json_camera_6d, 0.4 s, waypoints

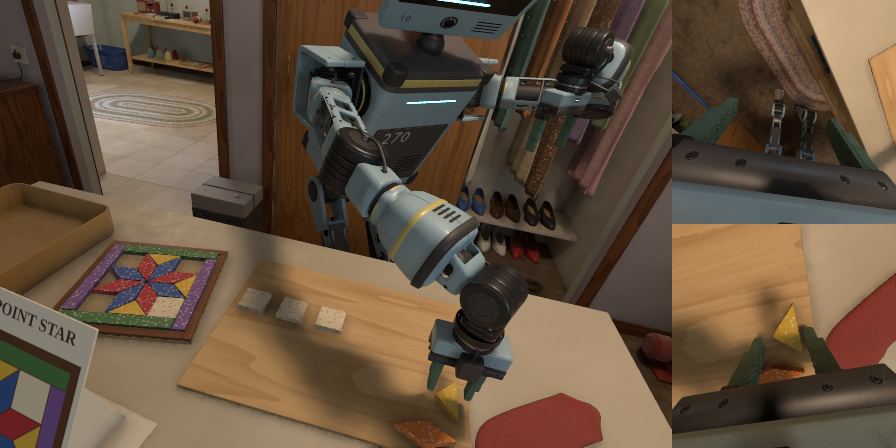R 190 270 624, -12 83 54, 97 22 -13, 50. L 495 -189 882, -11 84 52, -85 19 -49, 110. Base. Camera 1362, 11 -84 -53
{"right": {"position": [0.190, 0.270, 0.624], "rotation": [0.232, -0.509, 0.829, 0.965, 0.224, -0.133], "gripper": 0.050}, "left": {"position": [0.495, -0.189, 0.882], "rotation": [0.516, 0.500, -0.695, -0.849, 0.193, -0.492], "gripper": 0.110}, "base": [0.000, 0.000, 0.000]}

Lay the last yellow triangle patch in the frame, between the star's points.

{"right": {"position": [0.189, 0.278, 0.628], "rotation": [0.223, -0.504, 0.835, 0.969, 0.211, -0.132], "gripper": 0.050}, "left": {"position": [0.495, -0.189, 0.882], "rotation": [0.516, 0.500, -0.695, -0.849, 0.192, -0.492], "gripper": 0.110}, "base": [0.000, 0.000, 0.000]}
